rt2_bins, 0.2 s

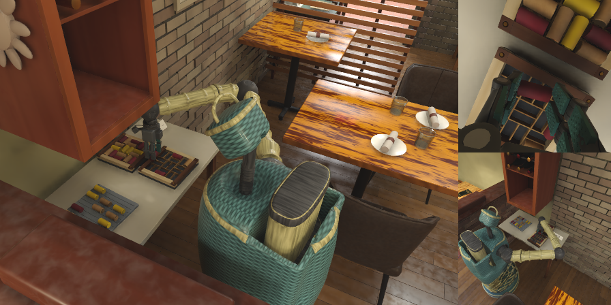R 644 -178 87, 0 1 -100, 30 -95 -1, 48. Base. Camera -338 755 1202, 40 -66 -64, -83 -55 5

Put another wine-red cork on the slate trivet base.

0 129 95 126 128 127 102 166 128 128 128
